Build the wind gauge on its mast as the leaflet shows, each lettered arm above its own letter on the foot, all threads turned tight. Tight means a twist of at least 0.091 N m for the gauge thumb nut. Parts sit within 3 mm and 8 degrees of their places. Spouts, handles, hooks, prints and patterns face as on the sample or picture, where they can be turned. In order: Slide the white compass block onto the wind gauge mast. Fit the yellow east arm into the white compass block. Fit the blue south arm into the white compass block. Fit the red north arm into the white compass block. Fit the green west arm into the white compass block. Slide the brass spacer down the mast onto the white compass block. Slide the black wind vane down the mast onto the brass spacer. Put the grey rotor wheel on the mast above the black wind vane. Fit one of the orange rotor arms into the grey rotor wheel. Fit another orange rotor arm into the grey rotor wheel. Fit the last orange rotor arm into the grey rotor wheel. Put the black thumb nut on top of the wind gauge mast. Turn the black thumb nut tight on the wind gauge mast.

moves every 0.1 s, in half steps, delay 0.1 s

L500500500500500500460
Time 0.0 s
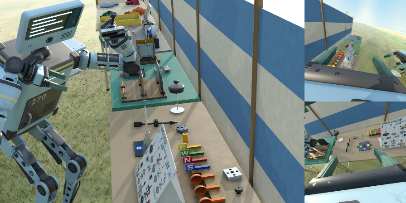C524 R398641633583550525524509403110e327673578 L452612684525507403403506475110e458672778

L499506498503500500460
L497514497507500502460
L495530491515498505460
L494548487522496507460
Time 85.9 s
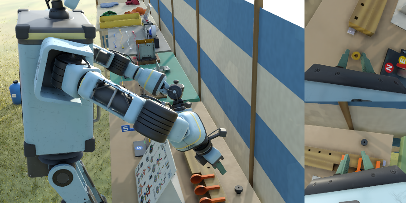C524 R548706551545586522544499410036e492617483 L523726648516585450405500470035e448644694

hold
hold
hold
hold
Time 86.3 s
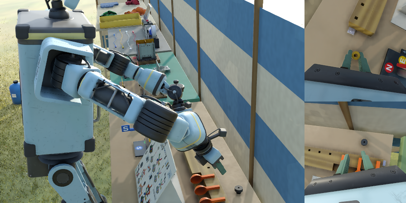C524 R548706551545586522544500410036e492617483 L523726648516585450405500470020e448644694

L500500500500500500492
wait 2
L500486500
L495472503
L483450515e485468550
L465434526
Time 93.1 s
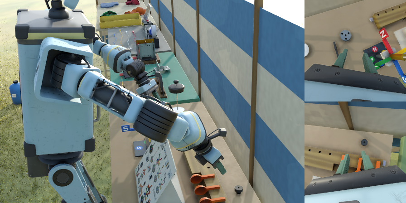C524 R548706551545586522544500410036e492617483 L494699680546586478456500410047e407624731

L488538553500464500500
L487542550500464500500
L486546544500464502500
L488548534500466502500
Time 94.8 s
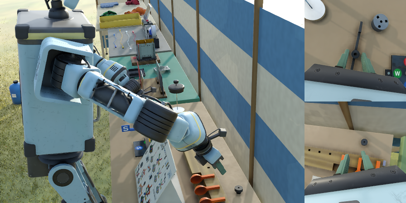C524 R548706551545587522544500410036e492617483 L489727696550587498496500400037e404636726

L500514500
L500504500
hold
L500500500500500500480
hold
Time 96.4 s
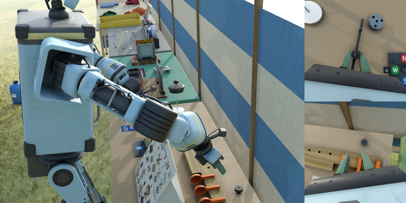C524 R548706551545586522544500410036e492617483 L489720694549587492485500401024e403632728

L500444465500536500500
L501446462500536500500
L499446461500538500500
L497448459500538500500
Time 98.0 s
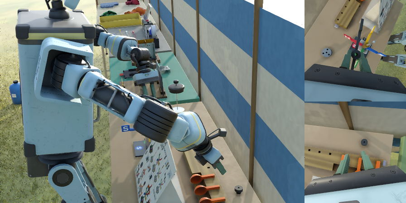C524 R548706551545586522544499410036e492617483 L487677655515587452405500470024e420615730

L484474452500532500500
L485484463500524500500
L489490473500514500500
L494496487
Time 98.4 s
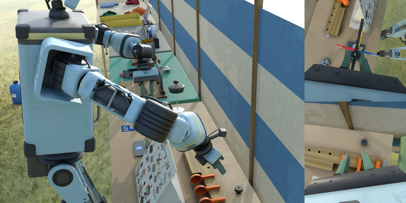C524 R548706551545586522544500410036e492617483 L484673647506587451401500488024e426614728

hold
hold
hold
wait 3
L492500488
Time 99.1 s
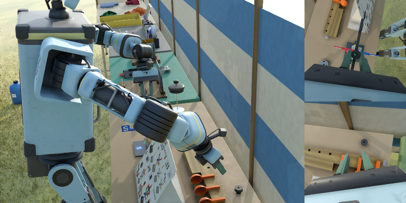C524 R548706551545586522544500410036e492617483 L484673647506587451401500488024e426615728

L484502477500502500500
L480506474
L482510476
L488514486
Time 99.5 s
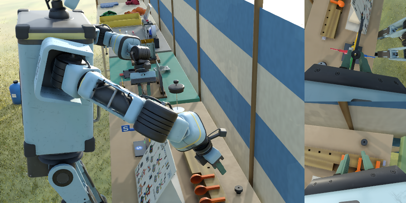C524 R548706551545586522544500410036e492617483 L480674642506587451401500489024e427616727

L497518495
L500522500
L500526500
L500538500
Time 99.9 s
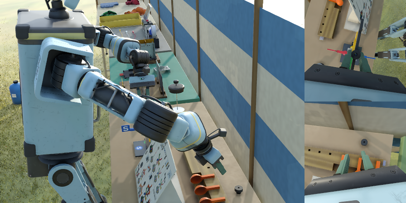C524 R548706551545586522544499410036e492617483 L480679641506587450401500489024e427618726

L498554500
L500554500
L500546500
L500532500
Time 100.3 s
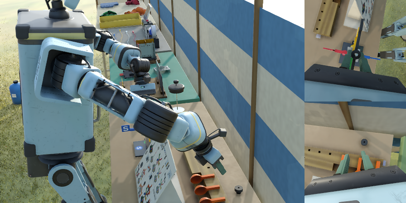C524 R548706551545586522544500410036e492617483 L480690641505587451401500489024e427623725

L500520500
hold
hold
hold
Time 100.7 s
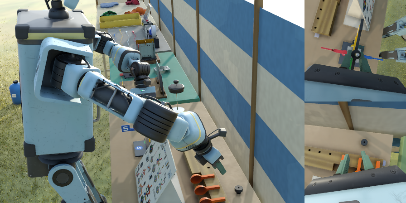C524 R548706551545586522544500410036e492617483 L480692641506587450401500489024e427624724

hold
R499500506500504502500 L498504500500500500516
R498500512499508504500 L498500500
R496500524497514506500 L499490506e499486506
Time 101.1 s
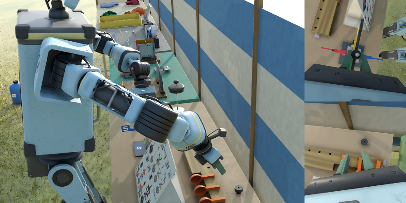C524 R548706552545587520541500409036e493617484 L479692641506587450401500489038e427624724

R494498533496522509500 L501472516500498500500
R490502543496526511500 L506454534500490500500
R488506544496528511500 L515444550500480500500
R490510541498528512500 L537454564500470500500
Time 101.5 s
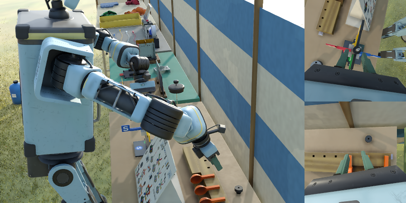C524 R546707561540591510524500403036e498620493 L481683648510587451402500481040e422618728

R490516533498524512500 L558476570498466500540
R494522521499516508500 L573502566498464500540
R498522510 L580522562500464500540
R500514502500502502500 L579540555500464500540
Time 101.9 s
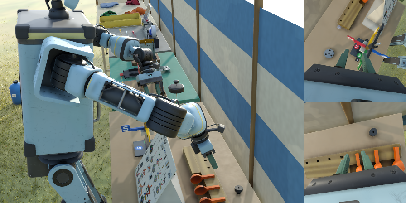C524 R544711566536593505512500401036e500624500 L495682662522586454410500456040e421617729

L578550551498464500540e525518486
Re504494503 L575560546498464500536e530522481
L570568541500464498500
L562576536500464498500
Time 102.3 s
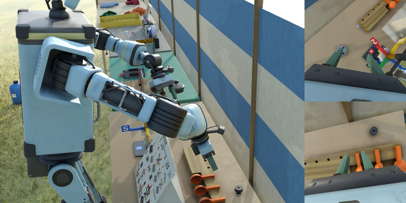C524 R544711566535593504512500401036e500624501 L511694673534586461425500434081e427622725

L553586530500464498500
L541590522500466498500
L526586513500470500500
L511566506500480500500
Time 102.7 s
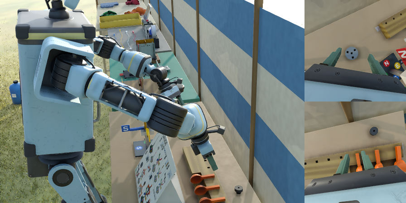C524 R544711566535593504512500401036e500624501 L520712678543585470443499418081e432632718

L504542501
L500520500
hold
L500502500
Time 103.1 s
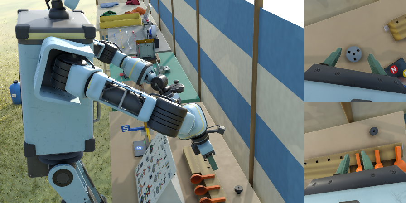C524 R544711566535593504512500401036e500624501 L521718678544585472446500416081e432635716

hold
L500500498500498500500
hold
hold
hold
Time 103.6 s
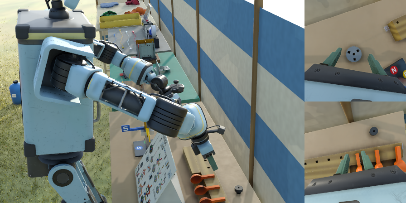C524 R544711566535593504512500401036e500624501 L521718678544585472447500415081e432635716

L500512500
L500524500500502500490
L498538500
L500544502
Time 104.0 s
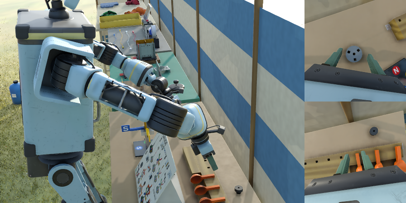C524 R544711566535593504512500401036e500624501 L521723678544585472446500416071e433637714

L500540500
L502528500
L500516500
hold
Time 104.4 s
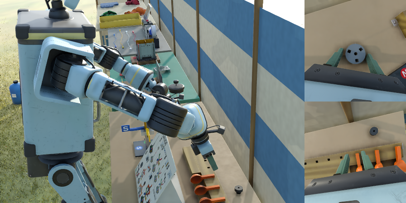C524 R544711566535593504512500401036e500624501 L521729678544585472446500416071e434641711

hold
L500500500502500500479
hold
hold
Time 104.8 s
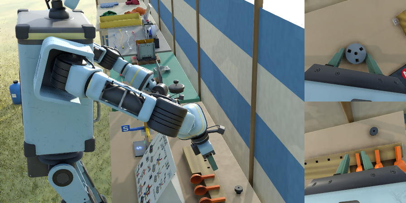C524 R544711566535593504512500401036e500624501 L521729678544585472446500416057e434640711

hold
hold
L500500500500500500492
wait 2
L498484500
L497466495
R500500500 L493440484500504500500
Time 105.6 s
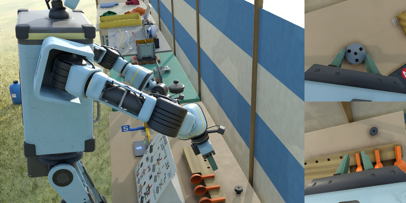C524 R544711566535593504512500401036e500624501 L521727678544585473446501416057e433639713

L485420469498508500500e490456533
L481406460498510500500
L474406452500510500500
L464410451500510500500
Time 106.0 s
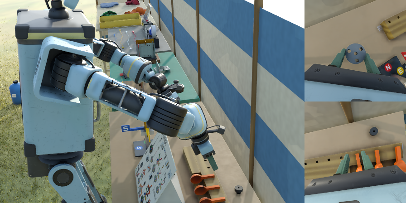C524 R544711566535593504512500401036e500623501 L518709671543585470442501419057e431629720

L458408454500510500500
L446410460498510502500
L437416466498510502500
L426426474500510500500
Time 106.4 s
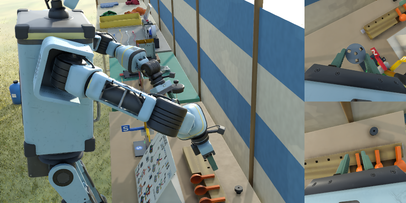C524 R544711566535593504512500401036e500624501 L507690661541585467436500423057e425622726

L419432479500510500500e456462530
L414442480498510500500
L417456478498508502500
L439472478500506502500
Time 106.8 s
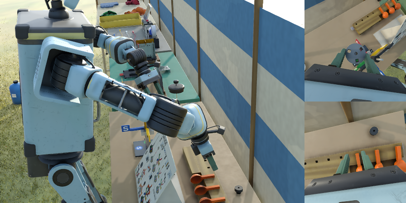C524 R544712566535593504512500401036e500624501 L490676657539585464431501427057e414616732

L465488479
L486496485500502500500
hold
L500500500
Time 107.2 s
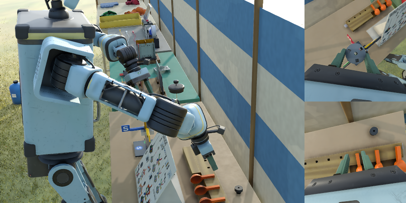C524 R544712566535593504512500401036e500624501 L483674653538585463430500429057e413615732

hold
hold
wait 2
L496500489
L492500476
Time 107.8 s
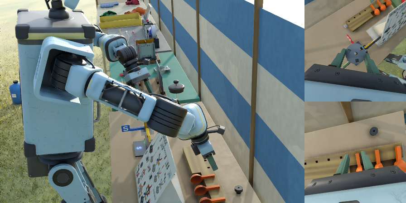C524 R544711566535593504512500401036e500624501 L483674652538585463430500429057e413616732

L489500461
L486500455502502502500
L487506461
L491510472
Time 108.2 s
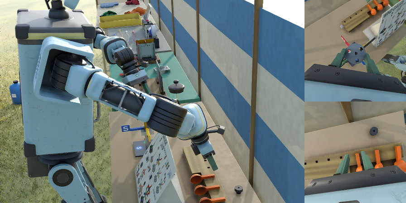C524 R544711566535593504512500401036e500624501 L480674644537586463429500430057e419620729

L494514487
L499516496e502504498
L500518500e502502498
L500520500
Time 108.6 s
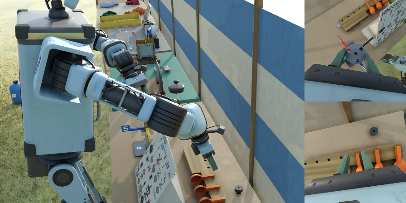C524 R544711566535593504512500401036e500624501 L480678642537586463429500430057e420621728

L498526500
L500530500
L500526500
L500516500
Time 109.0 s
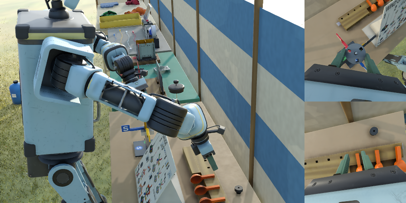C524 R544711566535593504512500401036e500624501 L479683642537586463429500430057e420624727

hold
L500502500
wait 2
R498510498500502498500 L500502502500500500516
R497520495500504498490 L498498502
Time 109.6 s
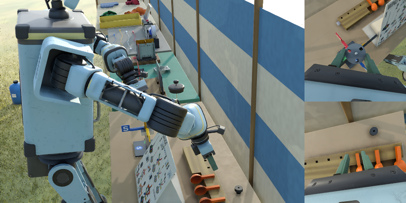C524 R544712566536593504512500401036e500624501 L480684642537585463429500430057e419624727

R495534495500504500500 L495490505
R496540497500504500500 L492476513500498500500
R498536498 L492460531500490500500
R498526500500500500474 L499452551500482500500
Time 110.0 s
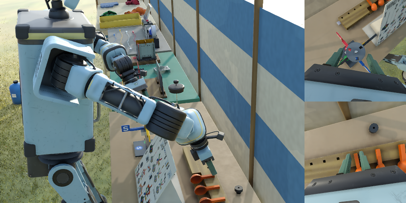C524 R543719565536593503509500400026e499629503 L478681644537585464430500429073e416621730

R500512500 L522472567500476500500
L547502578502472502487e480478510
L563526577502470502500e497492504
L571540568500470500500e509506496
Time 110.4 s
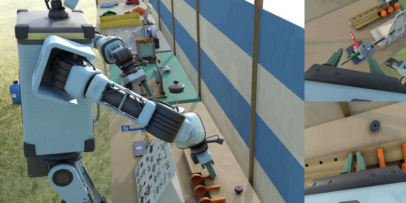C524 R544721565536593503509500400011e499629503 L484677659543586472445500417061e411616732

L570548562500470500500
L570548560500470500500
L569552557500472502500
L571554558502470502500
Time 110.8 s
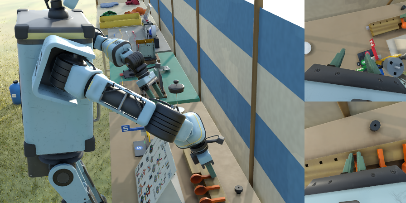C524 R544721565536593503509500400011e499629503 L499687673548586482465500406060e416621729

L571556554502470500500
L570556552500470500500
L564554549500472500500e542526473
L559548542502476500500
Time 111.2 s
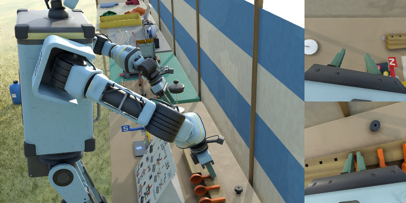C524 R544721565536593503509500400011e499629503 L514699685549587492486499401060e424628724

L545536531502482500500
L529522518500488498500
L513510508500494498500
hold
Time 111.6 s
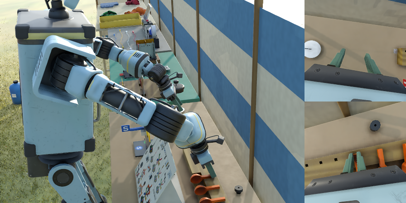C524 R544721565536593503509500400011e499629503 L523706691550587498498500400060e429631720

hold
hold
R500492500
R500476502
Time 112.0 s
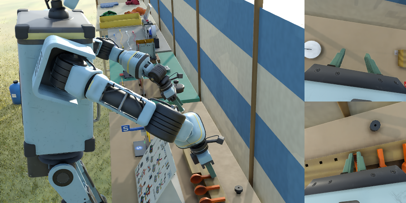C524 R544721565536593503509500400011e499629503 L523706691550587499498500400060e429631720

R500454510500494500500
R500440524500484500500e513464494
R497436548500474500500
R494440566500468500500
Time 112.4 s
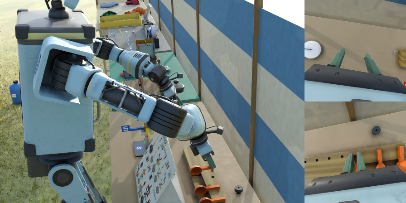C524 R543709570536593507520500402011e501623502 L523706691550587499498500400060e429631720

R494442578500464500500
R491448580500464502500
R487452583500464502500e522474545
R483454582500464500500e520474546
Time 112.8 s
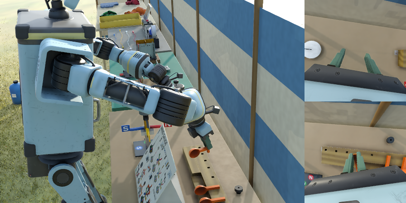C524 R541698588532593516545500411011e506618510 L523706691550587499498500400060e429631720

R477454581500464500500e518476546
R473456580500464500500
R465456577500464502500
R460456574500464502500
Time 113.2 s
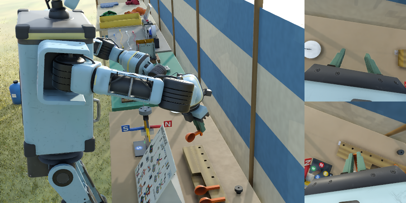C524 R535688605526593524568500426011e509613520 L523706691550587499498500400060e429631720

R452458572500464500500
R445460567500464500500
R440460562500464500500
R433462557500464500500e504476542
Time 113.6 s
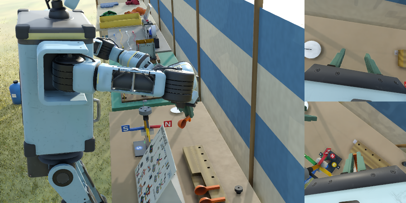C524 R524679620519594530585500448011e511609529 L523706691550587499498500400060e429631720

R426466549500464502500
R423468545500464502500
R418472538500464500500
R415474533500464500500
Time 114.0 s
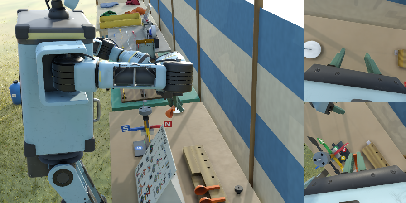C524 R507672630510594534596500473011e511605537 L523706691550587499498500400060e429631720

R409480528500462500500
R408486524500464500500
R413498518500466502500e495496536
R424510514500468502500
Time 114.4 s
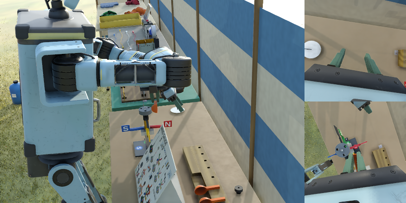C524 R487669635501594535600500499011e510604544 L523706691550587499498500400060e429631720

R450520509500478500500
R473524505500488500500
R491514502
hold
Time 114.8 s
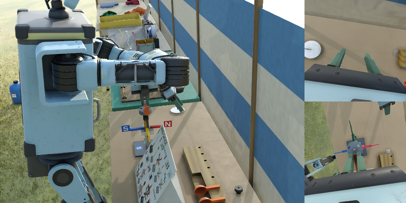C524 R480673637497594534599500511011e510606548 L523706691550587499498500400060e429631720

hold
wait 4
R500502500
R500506500500504502500
R498508500498506502500
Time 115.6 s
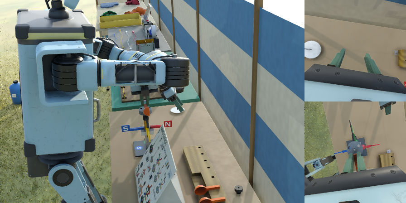C524 R480673637497594534600500509011e510607548 L523706691550587499498500400060e429631720

R498510498
R500510498
R500512498
R500512500
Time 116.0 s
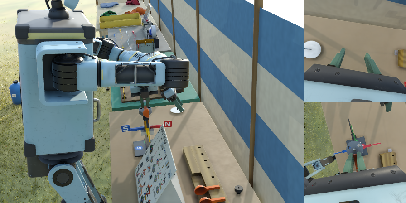C524 R480675636497594534600500508011e509608548 L523706691550587499498500400060e429631720

R500516500
R500520500500498502500
R500522500
R500524500
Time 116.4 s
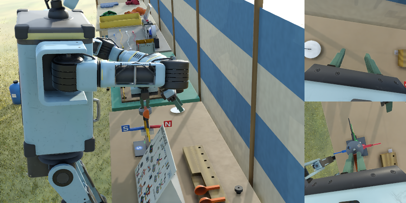C524 R480676636496594535600501509011e509609548 L522706691550587499498500400060e429631720

R500526500
R500498500500500500500 L500500500
hold
hold
